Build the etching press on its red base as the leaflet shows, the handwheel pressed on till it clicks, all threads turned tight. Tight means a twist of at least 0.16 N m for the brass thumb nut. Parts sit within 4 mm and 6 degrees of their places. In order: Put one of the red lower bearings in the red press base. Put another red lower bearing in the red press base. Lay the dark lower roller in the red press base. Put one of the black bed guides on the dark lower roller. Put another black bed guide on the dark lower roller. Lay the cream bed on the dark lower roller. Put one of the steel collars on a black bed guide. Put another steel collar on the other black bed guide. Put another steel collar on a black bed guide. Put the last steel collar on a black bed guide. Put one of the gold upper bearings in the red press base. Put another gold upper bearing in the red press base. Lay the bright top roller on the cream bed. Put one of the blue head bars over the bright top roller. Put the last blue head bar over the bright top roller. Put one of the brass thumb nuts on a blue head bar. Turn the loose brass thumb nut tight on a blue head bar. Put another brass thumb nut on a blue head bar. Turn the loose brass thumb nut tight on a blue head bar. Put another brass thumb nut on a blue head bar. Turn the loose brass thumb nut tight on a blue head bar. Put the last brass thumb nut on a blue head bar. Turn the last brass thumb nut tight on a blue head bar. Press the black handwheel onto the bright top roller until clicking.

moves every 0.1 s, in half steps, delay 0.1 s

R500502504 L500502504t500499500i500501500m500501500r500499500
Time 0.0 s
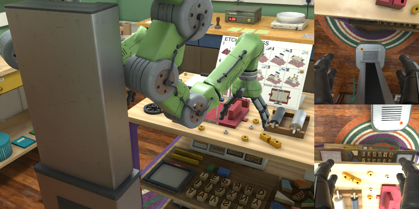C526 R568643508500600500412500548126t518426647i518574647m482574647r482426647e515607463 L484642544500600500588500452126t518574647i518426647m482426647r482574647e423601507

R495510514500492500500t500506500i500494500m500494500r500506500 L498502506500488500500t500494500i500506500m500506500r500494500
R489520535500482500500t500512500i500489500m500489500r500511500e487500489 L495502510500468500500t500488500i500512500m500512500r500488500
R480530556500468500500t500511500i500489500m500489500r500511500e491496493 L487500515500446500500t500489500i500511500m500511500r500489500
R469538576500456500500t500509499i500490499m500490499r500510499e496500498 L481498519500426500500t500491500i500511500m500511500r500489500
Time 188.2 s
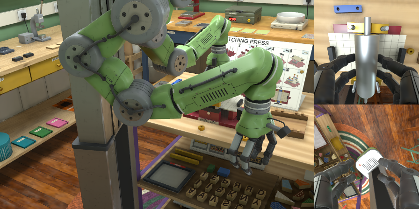C526 R553631429500600500420500439048t518468646i518532647m482532646r482468647e481594442 L558646590500600499585500448036t518526645i518473646m482474646r482526646e506598535

hold
hold
hold
L498492496
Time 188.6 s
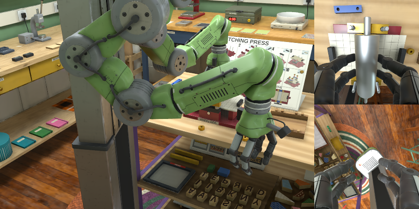C526 R553631429500600500420500439048t518468646i518532647m482532646r482468647e481594442 L558646590500600500585500448036t518526645i518473646m482474646r482526646e506598535

L498494496
hold
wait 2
L496494496
L495498492502502498500
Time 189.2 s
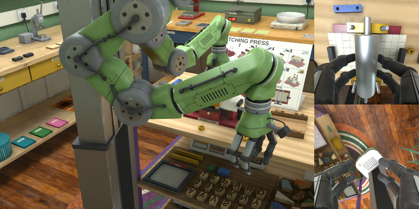C526 R553631429500600500420500439048t518468646i518532647m482532646r482468647e481594442 L558646589500600500585500448036t518526645i518473646m482474646r482526646e506599534

L497500492504502498500
L498502494
L496504496
L498502498
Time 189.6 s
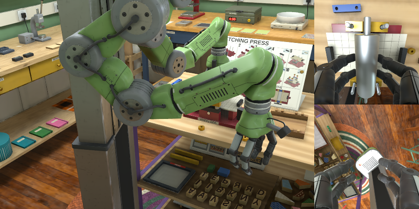C526 R553631429500600500420500439048t518468646i518532647m482532646r482468647e481594442 L558648589501600501585500447036t518526645i518473646m482474646r482526646e505600533

L498502498
L498504498
L498506498
L498490498
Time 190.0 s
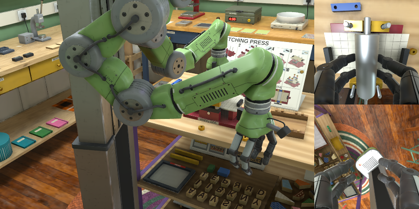C526 R553631429500600500420500439048t518468646i518532647m482532646r482468647e481594442 L558649589501600501585500447036t518526646i518473646m482474646r482526646e505600533

hold
hold
hold
hold
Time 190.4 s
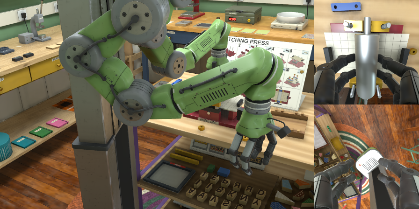C526 R553631429500600500420500439048t518468646i518532647m482532646r482468647e481594442 L558649589501600501585500447036t518526646i518473646m482474646r482526646e505600533

hold
L496486498
L496480498
L498480498
hold
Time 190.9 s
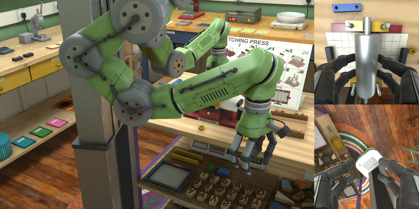C526 R553631429500600500420500439048t518468646i518532647m482532646r482468647e481594442 L558648589501600501585500447036t518526645i518473646m482474646r482526646e505600533

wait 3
L498492498
hold
L498492498
hold
L498492498
hold
hold
L498496498
L498500498500502500500
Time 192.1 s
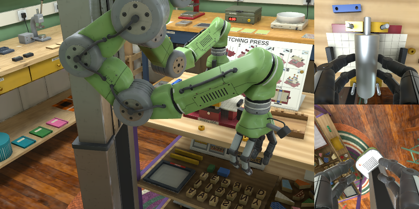C526 R553631429500600500420500439048t518468646i518532647m482532646r482468647e481594442 L558647589501600501585500447036t518526645i518473646m482474646r482526646e505600533

L498502496
L498502496
L498504498
L496504498
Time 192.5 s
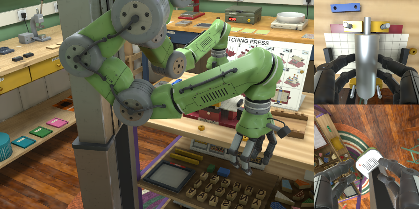C526 R553631429500600500420500439048t518468646i518532647m482532646r482468647e481594442 L558649589501600501584500446036t518526646i518473646m482474646r482526646e505600533

L496504498
L498502496
L498502496
L498502496
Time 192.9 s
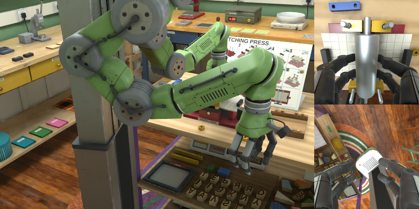C526 R553631429500600500420500439048t518468646i518532647m482532646r482468647e481594442 L558652589501600501584500446036t518526645i518473646m482474646r482526646e505601533

L498502496
L498502496
L496502498
L496502498
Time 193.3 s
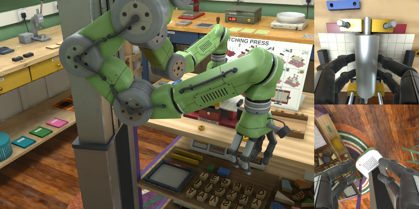C526 R553631429500600500420500439048t518468646i518532647m482532646r482468647e481594442 L558654589501600501584500446036t519526645i518473646m482474646r482526646e504602533

L498502496
L498500496
L498498496
hold
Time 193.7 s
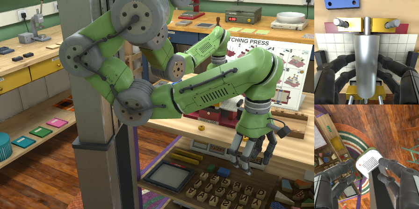C526 R553631429500600500420500439048t518468646i518532647m482532646r482468647e481594442 L558656589501600501584500446036t519526645i518473646m482474646r482526646e504603533

hold
L496502498t500482494i500527491m500527491r500474491
Lt500499500i500501500m500501500r500499500
Lt500501500i500499500m500499500r500501500
L498502498t500501500i500499500m500499500r500501500
Lt500501500i500499500m500499500r500501500
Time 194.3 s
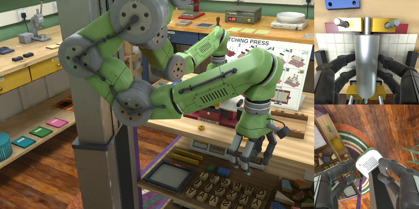C526 R553631428500600500420500439048t518468646i518532647m482532646r482468647e481594442 L558656589501600501584500446041t519528646i518471646m482471646r482528646e504603533

Lt500502500i500498500m500498500r500501500
Lt500507500i500493500m500493500r500507500
L498502498t500507500i500494500r500508500
Lr500506500
